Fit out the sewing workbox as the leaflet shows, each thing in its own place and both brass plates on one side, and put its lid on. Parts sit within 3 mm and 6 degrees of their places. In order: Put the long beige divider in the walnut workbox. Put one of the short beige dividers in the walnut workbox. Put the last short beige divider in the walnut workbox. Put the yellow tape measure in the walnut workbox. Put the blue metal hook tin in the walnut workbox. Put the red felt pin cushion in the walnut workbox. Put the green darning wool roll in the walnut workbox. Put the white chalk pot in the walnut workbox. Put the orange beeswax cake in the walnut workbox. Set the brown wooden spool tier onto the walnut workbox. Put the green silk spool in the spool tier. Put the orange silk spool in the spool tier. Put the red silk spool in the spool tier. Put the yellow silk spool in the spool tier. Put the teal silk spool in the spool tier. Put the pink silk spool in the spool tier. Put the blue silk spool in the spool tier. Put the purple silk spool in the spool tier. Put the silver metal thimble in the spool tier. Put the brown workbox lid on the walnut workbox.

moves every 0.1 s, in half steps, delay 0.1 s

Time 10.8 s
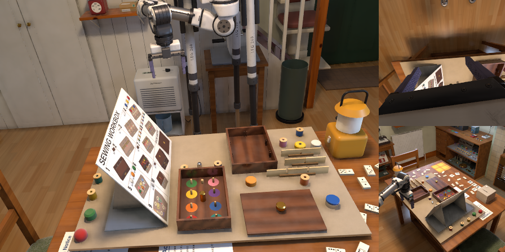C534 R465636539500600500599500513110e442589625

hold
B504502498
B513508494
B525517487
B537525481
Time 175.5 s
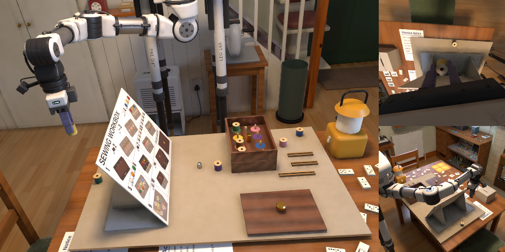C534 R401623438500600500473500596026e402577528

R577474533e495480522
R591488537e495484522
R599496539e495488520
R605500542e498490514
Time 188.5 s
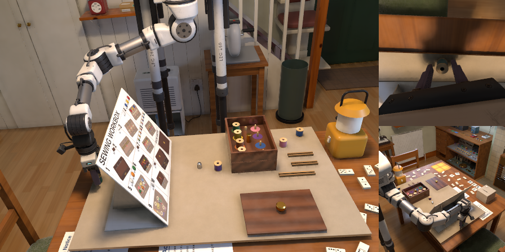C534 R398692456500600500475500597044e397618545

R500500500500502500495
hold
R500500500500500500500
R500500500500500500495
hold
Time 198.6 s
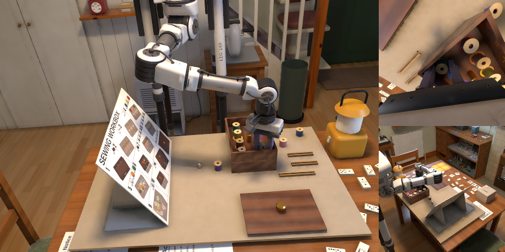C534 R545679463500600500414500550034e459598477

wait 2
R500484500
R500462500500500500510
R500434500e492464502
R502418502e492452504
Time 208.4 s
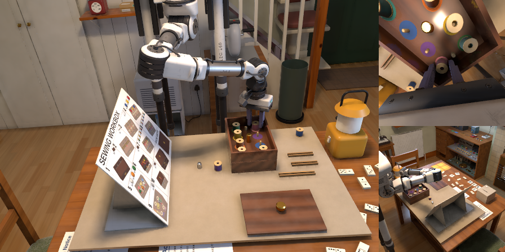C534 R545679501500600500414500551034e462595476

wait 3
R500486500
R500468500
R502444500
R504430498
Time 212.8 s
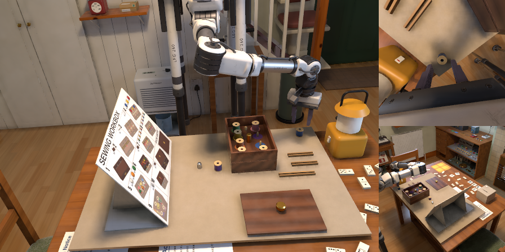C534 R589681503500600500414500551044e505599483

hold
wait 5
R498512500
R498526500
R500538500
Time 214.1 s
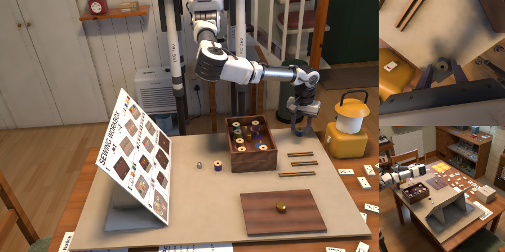C534 R589690503500600500414500551044e506604483

R500504500
hold
R500500500500500500495
hold
R500500500
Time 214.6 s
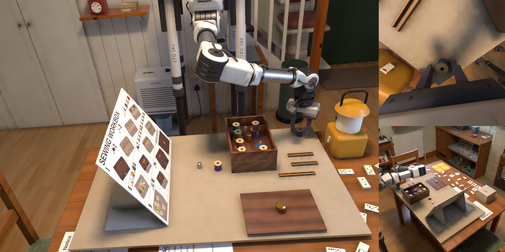C534 R589692503500600500414500551044e506605483

hold
R500500500500500500495
hold
R500500500500500500495
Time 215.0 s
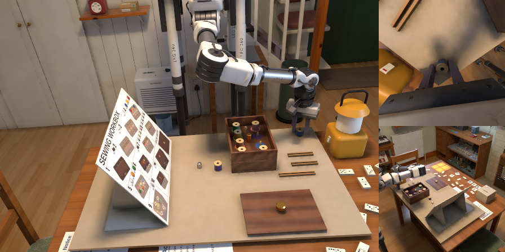C534 R589692503500600500414500551034e506605483

hold
R500500500500500500495
hold
R500500500500500500495
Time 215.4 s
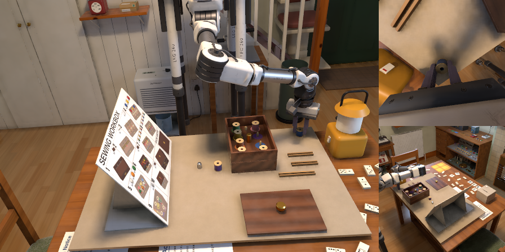C534 R589692503500600500414500551027e506605483

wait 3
R500484500
R500464500
R496438496
R490420494e480452499
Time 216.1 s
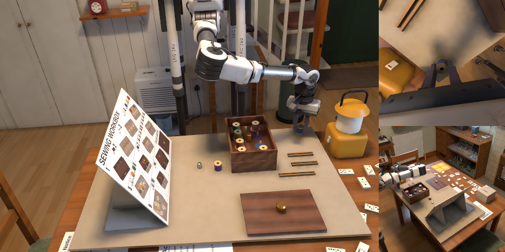C534 R589687503500600500414500551027e506603483

R482416489e472446501
R474422485e464452503
R463436477e452464504
R455448470e446464508
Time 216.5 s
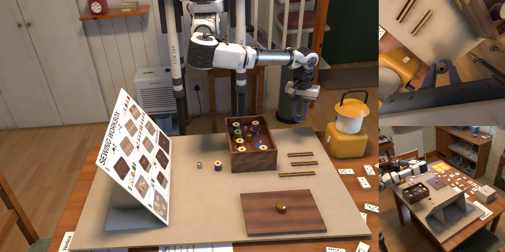C534 R585670500500600500414500550027e500593483

R445472466
R437482458
R424492449
R414498445e413492525
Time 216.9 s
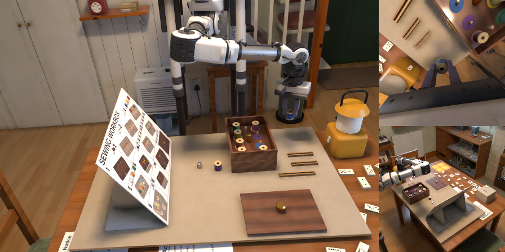C534 R575664494500600500414500551027e487588485

R410502443e415490531
R412504443e421492533
R422508449
R433510458
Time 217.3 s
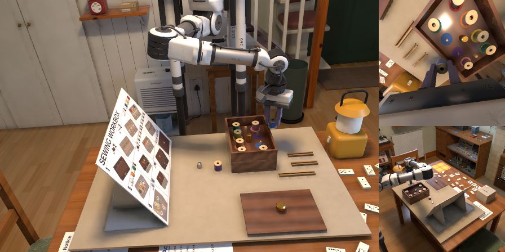C534 R554665481500600500414500551027e469587492

R453514470
R471516481
R486510490
R496504496
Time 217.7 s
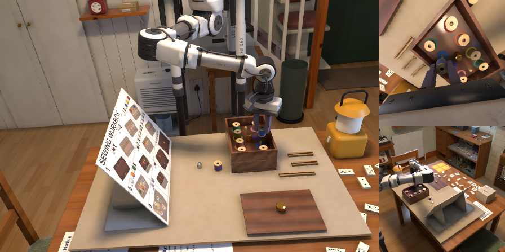C534 R546667476500600500414500550027e460589496

hold
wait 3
R500504500
R500510500
R500512500
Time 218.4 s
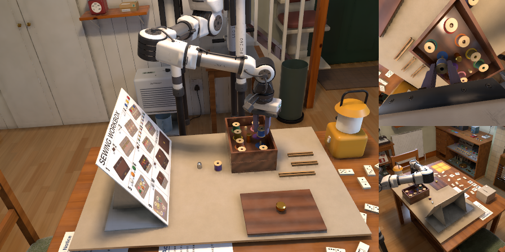C534 R545668475500600500414500551027e460589496

R500512500
R500512502
R498512502
R498512500
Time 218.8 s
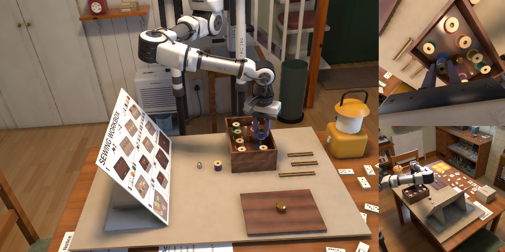C534 R545671475500600500414500551027e460591496

R498512500e500498500
R500512500
R500510500
R500510500
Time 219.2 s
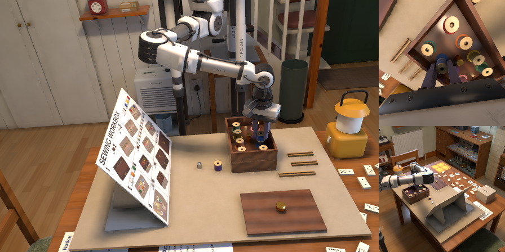C534 R545673475500600500414500551027e460591496

R500512500
R500512500
R500512500
R500512500
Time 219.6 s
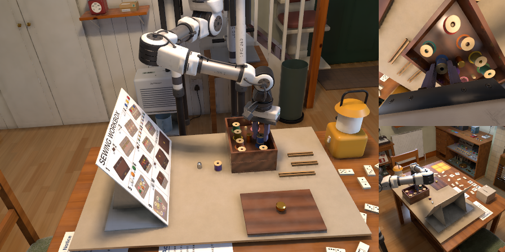C534 R545675475500600500414500551027e461593495

R500512500
R502512500
R502512500
R500510500
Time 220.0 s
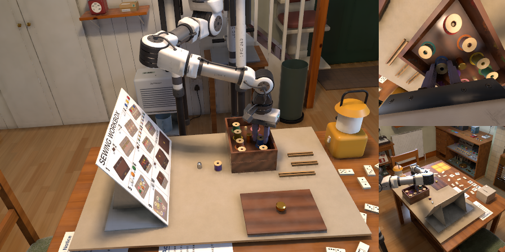C534 R545678475500600500414500551027e461594495

hold
R500502500
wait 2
R500502500500500500515
R500502500500500500507
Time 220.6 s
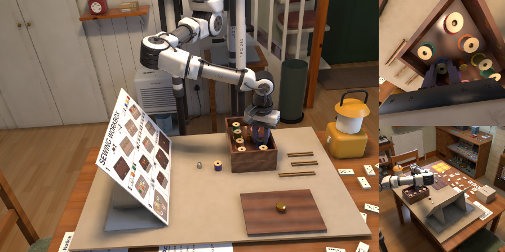C534 R545679475500600500414500551027e461595495

hold
hold
R500498500500500500495
hold
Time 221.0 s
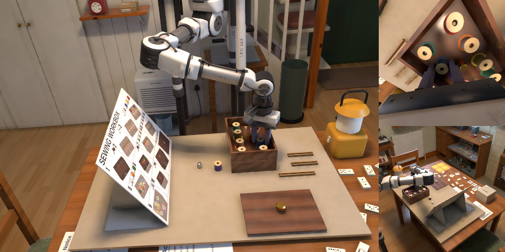C534 R545680475500600500414500551034e461595495

hold
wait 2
R500500500500500500497
hold
hold
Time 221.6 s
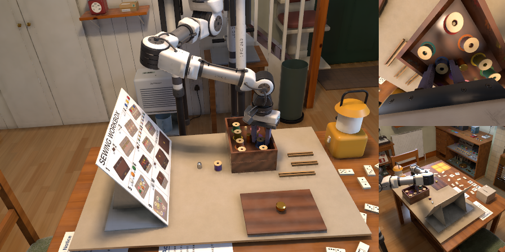C534 R545679475500600500414500550037e461595495

R500482500
R498460498500502500510
R490438496500504500500e486462510
R480430493500508500500e477454517
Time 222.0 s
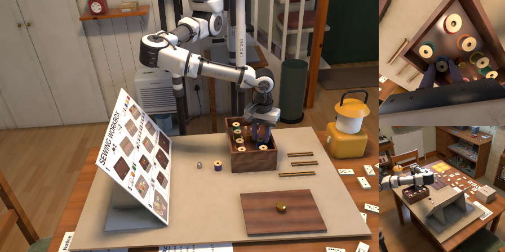C534 R545675475500600500414500551034e461593495

R454448484500518500500e461466527
R427474476500528500500e445484540
R407492469500536500500e436490550
R399500467500538500500e438494552
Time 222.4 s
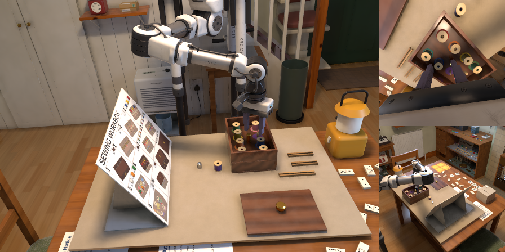C534 R538665473500600500419500559044e453586501

R397500465500540500500e442496554
R401504465500540500500e450498548
R417520471500536500500
R439540480500530500500
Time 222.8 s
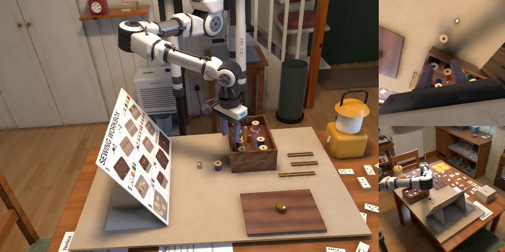C534 R515665465500600500441500581044e441585512

R464562489500528500500
R480576493500526502500e500538496
R492566496500518502500e504530492
R496544498e504522492
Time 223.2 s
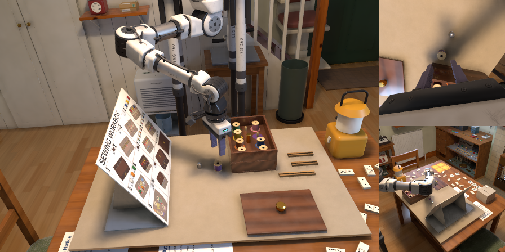C534 R506677462500600500460500591044e438592515

R498520500e502512498
Re500504500
R500500500
hold
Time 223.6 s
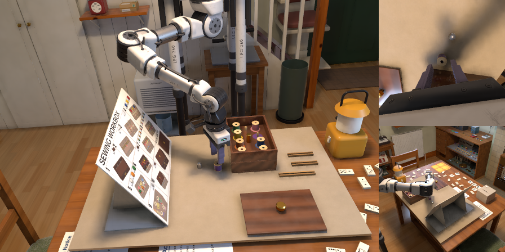C534 R505683462500600500463500593044e438595514

R500504500
R500512498
R500524500
R502534500
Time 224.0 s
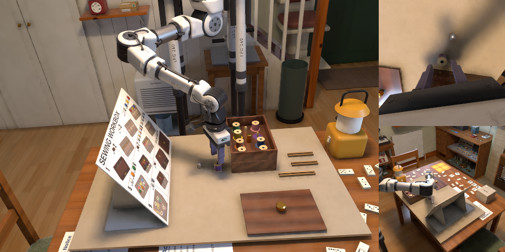C534 R505683462500600500463500593044e438595514

R502540500
R502534500
R500524500
R500512500
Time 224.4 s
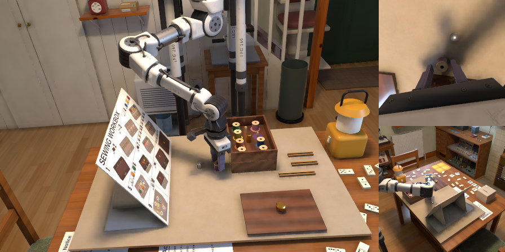C534 R505690462500600500463500593044e439600513

hold
hold
R500500500500500500495
hold
hold
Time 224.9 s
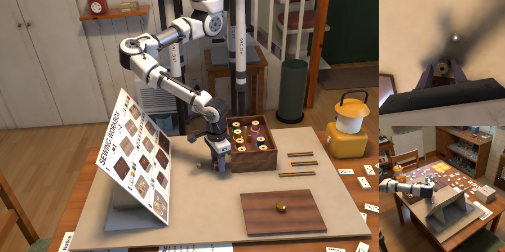C534 R506692462500600500462500593044e439601513

R500500500500500500495
hold
R500500500500500500495
hold
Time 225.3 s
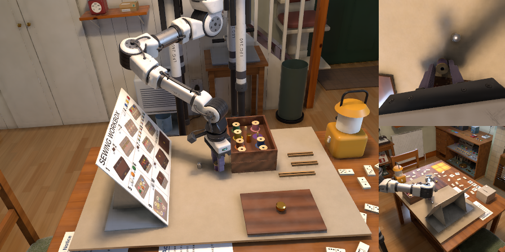C534 R506692462500600500463500593034e439601513

R500500500500500500495
hold
R500500500500500500495
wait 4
R500482500e498484502
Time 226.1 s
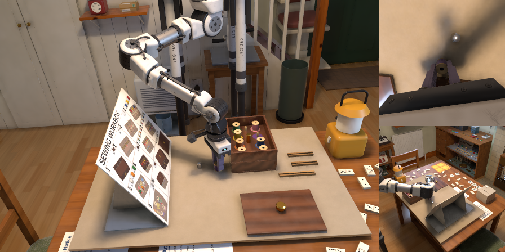C534 R506692462500600500462500593025e439601513

R500462500e496472504
R502434502e494458506
R508416506e494452508
R516408511e498448506
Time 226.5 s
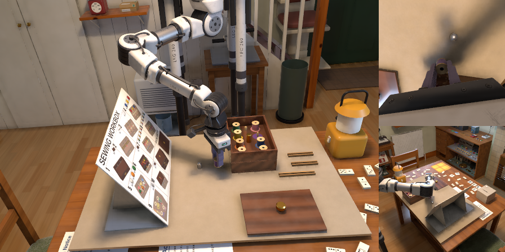C534 R506685462500600500463500593025e439596514

R522414515e500452504
R529426521e504460500
R537442527e510468494
R547460534e514478486
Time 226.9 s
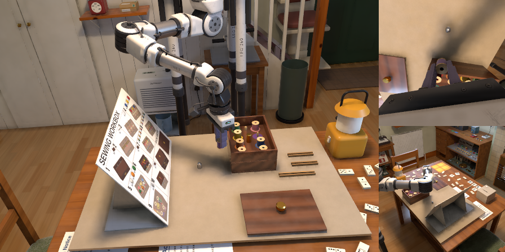C534 R510667465500600500463500593025e438586515

R555474538e519482483
R568488546
R578496555
R586504561
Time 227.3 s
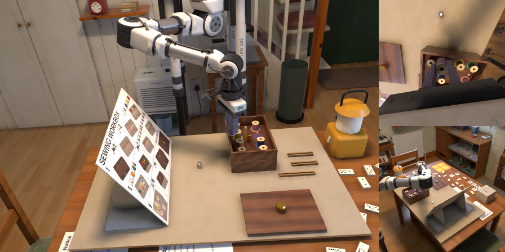C534 R522661473500600500463500593025e443582511

R586512561e554504452
R578522555e554508454
R563530544e549516460
R543530529
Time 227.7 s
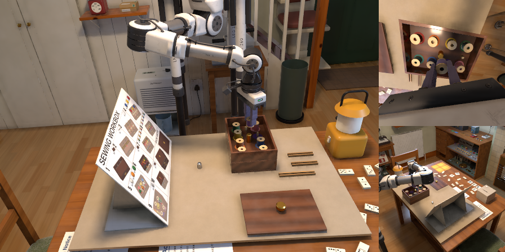C534 R539663485499600500463500593025e453583501

R525524517
R512514508
hold
hold
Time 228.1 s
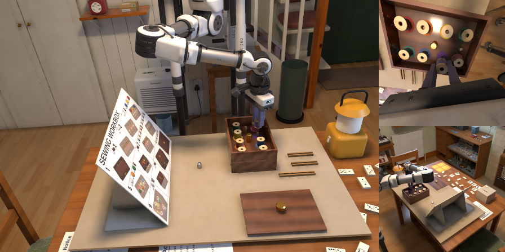C534 R545668489500600500463500593025e459587497

hold
R500502498
R500508500
R500512500
R498512500
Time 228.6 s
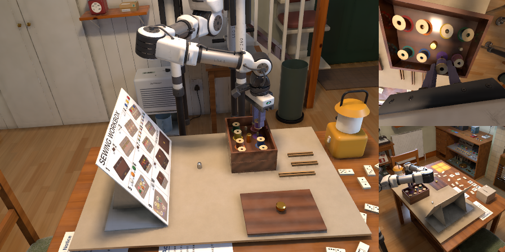C534 R545669489500600500463500593025e459587497

R498510500
R500510500
R500512500
R500512500
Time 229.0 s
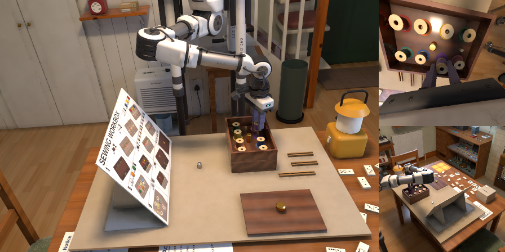C534 R545672489500600500463500593025e459589497

R500512500
R500512500
R500512500
R500512500
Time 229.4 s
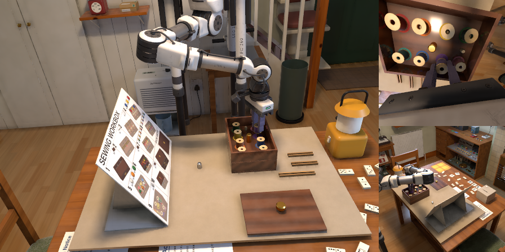C534 R545674489500600500463500593025e459590497

R500512500
R500512500
R500512500
R500512500
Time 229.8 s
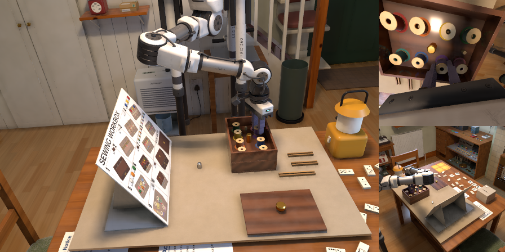C534 R545677489500600500462500593025e459592496

R500512500
R500512500e502500498
R500512500
R500508500
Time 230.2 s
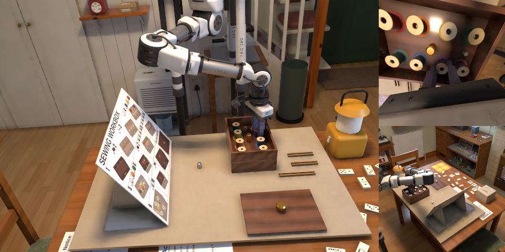C534 R545679489500600500462500593025e460593496

hold
R500498500
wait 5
R498498500500500500514
R498496500500500500509
hold
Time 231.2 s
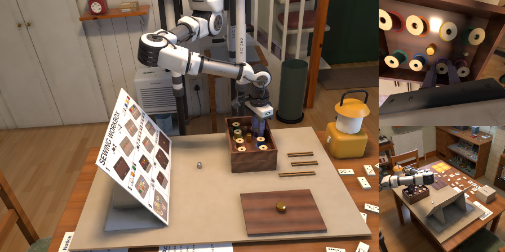C534 R545679489500600500462500593025e460593496

hold
hold
hold
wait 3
R500484500
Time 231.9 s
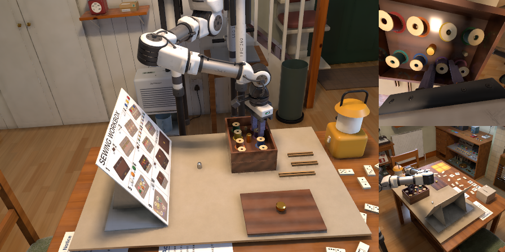C534 R545679489500600500463500593034e460593496

R500464500
R492452496
R480450491
R455460480
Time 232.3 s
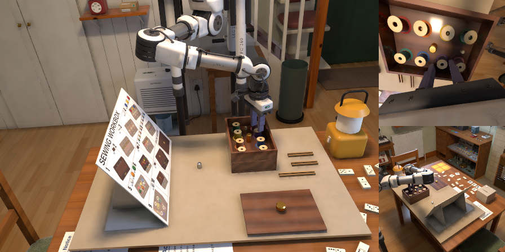C534 R544672489500600500462500593034e458590497

R427472470e440472548
R407486463e432478560
R401494459e432486564
R397500457e438494564
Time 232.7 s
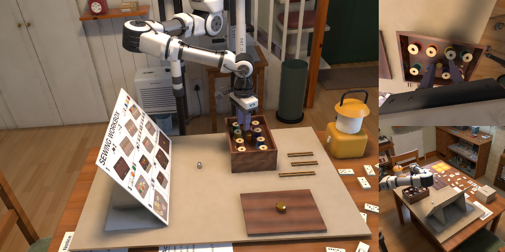C534 R528666483500600500462500593034e447584506

R397502457e446494562
R401508459e454500554
R405518461e462506549
R413534465
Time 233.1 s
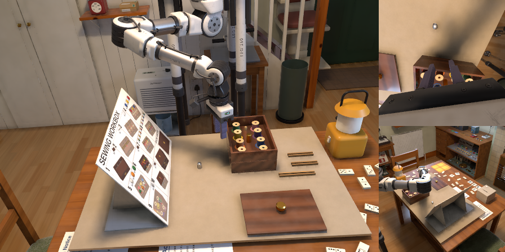C534 R507667474500600500462500593034e435584519

R425546469
R441558476
R453562480
R468552487e496524502
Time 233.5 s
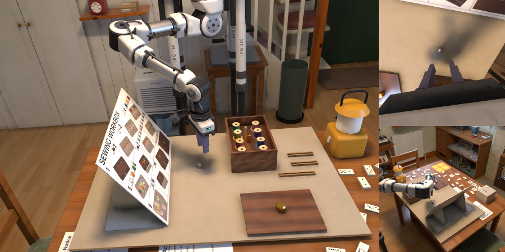C534 R493678468500600500462500593034e430589526

R480536491
R492518496
hold
hold
